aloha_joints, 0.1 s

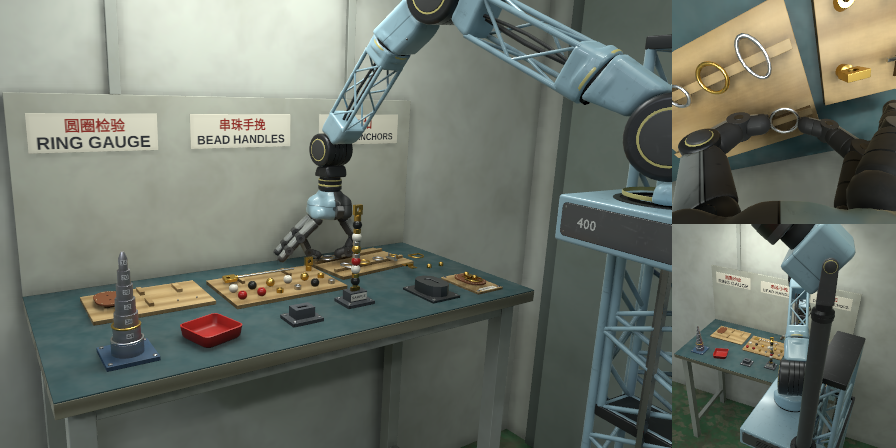R joints 68 56 -6 86 9 39 -64, 299 -718 842, 1 0 -100, 97 -25 0, 33, tips 0 -29 158, 30 124 157, 0 28 160, -30 125 157. Torso joints 564. Base. Camera 974 553 1257, -47 -86 -22, -88 48 3
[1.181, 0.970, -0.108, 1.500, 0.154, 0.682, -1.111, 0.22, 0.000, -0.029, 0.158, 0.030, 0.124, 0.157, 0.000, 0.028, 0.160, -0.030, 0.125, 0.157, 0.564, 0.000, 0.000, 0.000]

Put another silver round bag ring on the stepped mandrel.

[1.181, 0.970, -0.108, 1.500, 0.153, 0.682, -1.111, 0.21, 0.000, -0.030, 0.157, 0.030, 0.118, 0.163, 0.000, 0.026, 0.159, -0.030, 0.118, 0.162, 0.564, 0.000, 0.000, 0.000]
